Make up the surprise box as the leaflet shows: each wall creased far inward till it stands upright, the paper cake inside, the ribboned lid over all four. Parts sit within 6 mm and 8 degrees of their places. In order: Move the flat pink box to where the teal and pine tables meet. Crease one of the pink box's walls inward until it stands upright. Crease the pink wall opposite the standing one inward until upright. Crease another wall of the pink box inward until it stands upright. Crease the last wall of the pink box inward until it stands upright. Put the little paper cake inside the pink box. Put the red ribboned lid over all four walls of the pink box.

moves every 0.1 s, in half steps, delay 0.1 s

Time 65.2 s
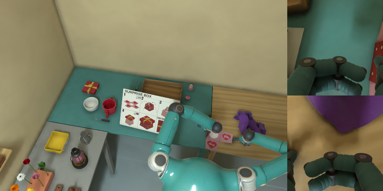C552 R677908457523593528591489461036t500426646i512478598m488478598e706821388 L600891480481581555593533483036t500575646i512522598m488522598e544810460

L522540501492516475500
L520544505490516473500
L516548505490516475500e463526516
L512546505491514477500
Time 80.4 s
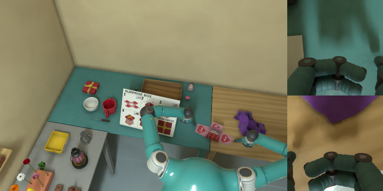C552 R678907451523595522588490453037t500425645i512478598m488478598e707821385 L575909499504595532590510458036t500575646i512522598m488522598e503828467

L500508498
hold
R500502500
hold
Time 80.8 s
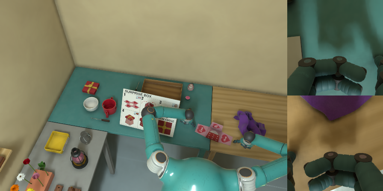C552 R677909450524594522587489452037t500425645i512478598m488478598e707822386 L575910499504594533590511458036t500575646i512522598m488522598e503828467

R498502500 L502502498
R490500505 L510502495
R479500511 L521502489
R479500513 L523502489
R485500509 L517502491
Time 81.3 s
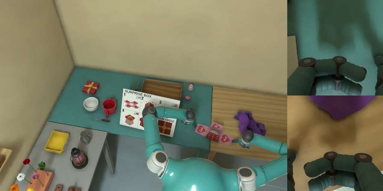C552 R674908452524594522587489452035t500426646i512478598m488478598e707823388 L578910498504594533590511458035t500574646i512522598m488522598e506829467

hold
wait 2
R498496504 L504498498
R496488504 L506490498
R494478506 L506478496
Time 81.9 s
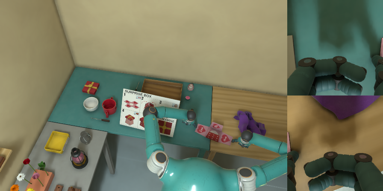C552 R674908452524594522587489452032t500429647i512478598m488478598e706823389 L579909497504594533590511458032t500571647i512522598m488522598e506828467

R492470503 L509468493
R488464505 L513462491
R485462507 L517462491
R483464509 L519464491
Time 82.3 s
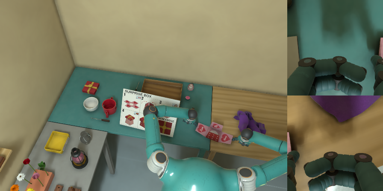C552 R672901453525594522587488452031t500431648i512478598m488478598e706820389 L580903497503594533590512458031t500569648i512522598m488522598e507824467

R483472509 L519470489
R487482507 L515482491
hold
hold
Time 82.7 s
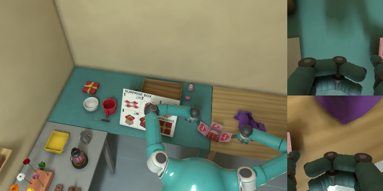C552 R670896454525594522587489452030t500431648i512478598m488478598e705819390 L582898496503594533590512458030t500569648i512522598m488522598e508822467

hold
R510498495 L492498503
R525500488 L477498511
R531518484 L469516514
R527540486 L473540514
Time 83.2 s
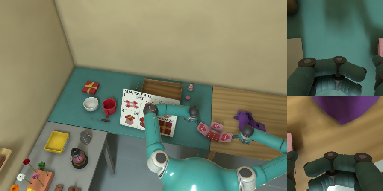C552 R673896453524594522587489452036t500426646i512478598m488478598e707818386 L579898497504594533590511458035t500574646i512522598m488522598e504823467

R516552493 L483554511e494522500
R506552498 L494552504
R494538504 L506536496
R488522505 L511518493
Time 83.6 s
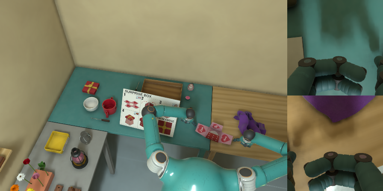C552 R676907451524594522587489452036t500425646i512478598m488478598e707823387 L576908498504594533590511458036t500575646i512522598m488522598e504828467

R490508505 L515494493502500502500
L515476493502498504500
L521460487503496508500
L527448482507496513500
